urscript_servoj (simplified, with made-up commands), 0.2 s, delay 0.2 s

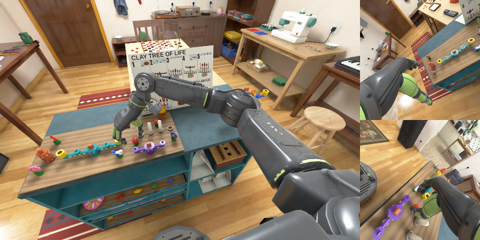R joints 78 15 -76 76 102 -72 -48, 480 51 99, 1 -1 -100, -23 97 -1, 48, tips 15 15 124, 24 78 125, 7 79 125, -10 40 66, -21 39 59. L joints 114 93 -83 122 87 -84 29, 377 399 265, 1 0 -100, -100 0 -1, 96, tips 15 12 123, 21 -106 124, 4 -106 125, -13 -107 122, -28 -104 102. Torso joints 344. Base. Camera 99 -23 535, 67 -21 -71, -30 -95 0
right: servoj([1.3674, 0.2661, -1.3303, 1.3230, 1.7835, -1.2498, -0.8369])
right: rq_move(127)
right: set_thumb([0.015, 0.015, 0.124])
right: set_index([0.024, 0.078, 0.125])
right: set_middle([0.007, 0.079, 0.125])
right: set_ring([-0.010, 0.040, 0.066])
right: set_little([-0.021, 0.039, 0.059])
left: servoj([1.9950, 1.6276, -1.4551, 2.1373, 1.5160, -1.4674, 0.5109])
left: rq_move(0)
left: set_thumb([0.015, 0.012, 0.123])
left: set_index([0.021, -0.106, 0.124])
left: set_middle([0.004, -0.106, 0.125])
left: set_ring([-0.013, -0.107, 0.122])
left: set_little([-0.028, -0.104, 0.102])
set_torso([0.344])
set_base([0.000, 0.000, 0.0000])

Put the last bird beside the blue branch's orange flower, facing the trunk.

right: servoj([1.3471, 0.0073, -1.3221, 1.0275, 1.8206, -1.3604, -1.1370])
right: set_thumb([0.015, 0.016, 0.124])
right: set_middle([0.007, 0.078, 0.125])
right: set_little([-0.022, 0.039, 0.059])
left: servoj([1.9959, 1.6257, -1.4541, 2.1396, 1.5162, -1.4690, 0.5147])
